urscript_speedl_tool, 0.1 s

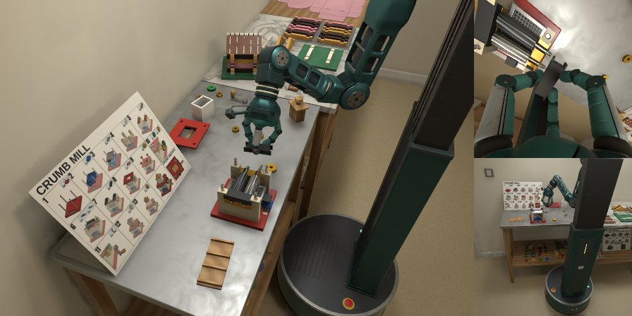R 59 673 764, -7 100 1, 26 0 97, 29, tips 0 -26 152, 18 11 151, -18 11 150. Base. Camera 1700, 0 69 72, 100 0 0

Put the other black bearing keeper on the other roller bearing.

speedl(in_tool([0.000, 0.000, 0.000, 0.00, 0.00, 0.00]), a=5)
rq_move(230)
set_thumb([0.000, 0.000, 0.000])
set_index([0.000, 0.000, 0.000])
set_middle([0.000, 0.000, 0.000])
set_base([0.000, 0.000, 0.00])
